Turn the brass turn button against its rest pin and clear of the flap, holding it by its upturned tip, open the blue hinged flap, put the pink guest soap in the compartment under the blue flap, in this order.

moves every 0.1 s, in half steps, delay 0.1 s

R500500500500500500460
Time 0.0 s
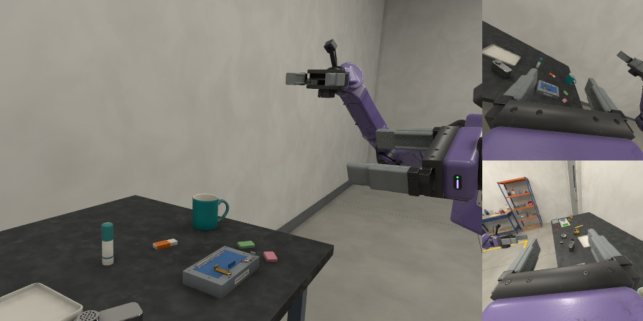C509 R537484456435507424424498565094e627536527 L542515367425507566560463571094e635499266

R491510494502506498460
R472528483503514495460
R451548471507526493478
R435566462510534490500
R428574455510538488500
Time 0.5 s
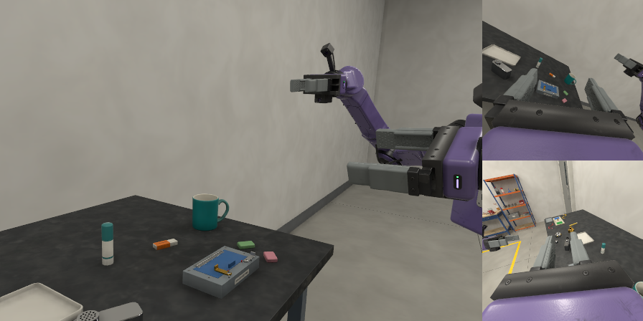C509 R529492452426513434433499575032e626532528 L542515367425507566560463571094e635499266

R425578454510540488500
R428578455508542488500
R428580457507542486500
R430580457505542487500
R428582457505542485500
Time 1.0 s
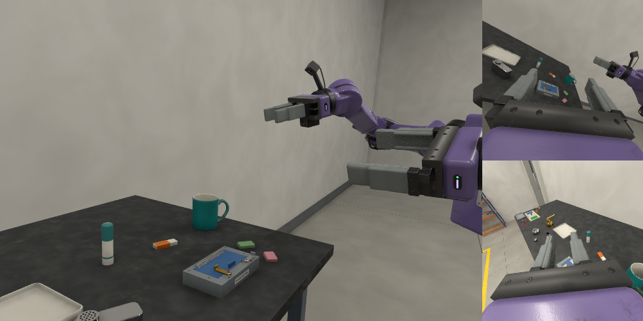C509 R514508442412524458456499590032e616520528 L542515367425507566560463571094e635499266

R430584457505542485500
R430586459505542485500
R435586460503542485500
R437588460501542484500
R439590461501542484500
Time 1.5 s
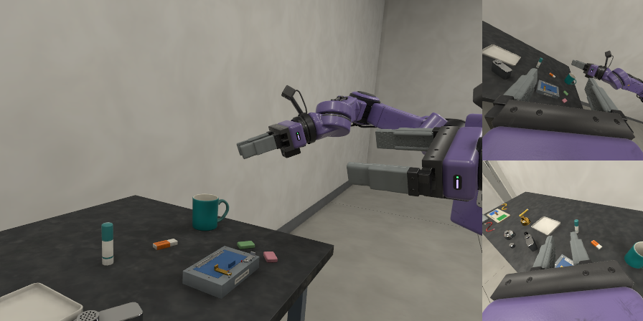C509 R498527433407536488487500599032e592500515 L542515367425507566559463571094e635499266

R441592461501542484500
R446596464499542484500
R452598465497542484500
R461604469497542484500
R472606471497542484500
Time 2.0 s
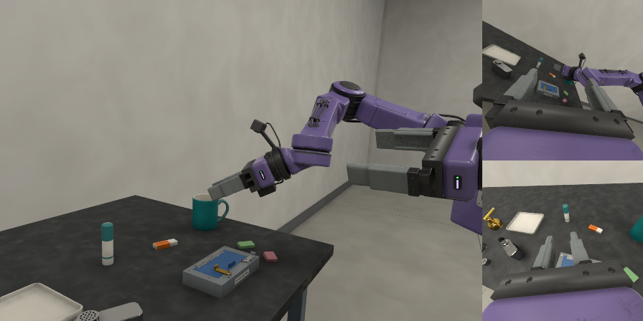C509 R485549425414547517519500598032e570495489 L541515367425507566559463571094e635499266

R487610478495542485500
R507610484493542485500
R527600494493536487500
R543580501496526491500
R538550507497514496500
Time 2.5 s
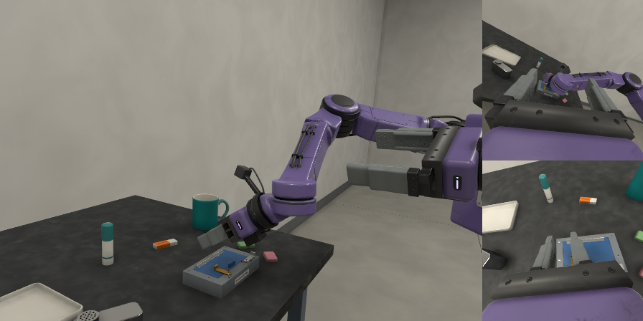C509 R485573421428558539548500587032e560505468 L541515367425507566559463571094e635499266

R524524505
hold
hold
hold
R495516505
R492530510
